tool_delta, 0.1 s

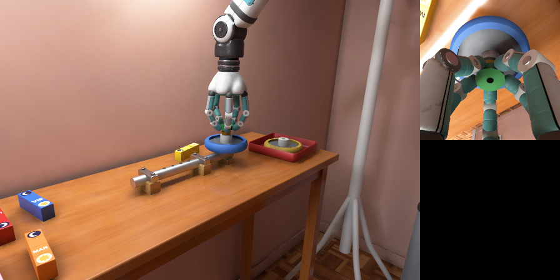R 49 197 799, -1 100 0, 60 0 -80, 30, tips 0 -22 146, 21 -7 146, 14 19 146, -13 19 147, -22 -7 146. Camera 311, 0 29 96, 100 -1 0

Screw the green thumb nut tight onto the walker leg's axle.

R500500499500500505484t500515493i481506489m487482489r513481488l519507489
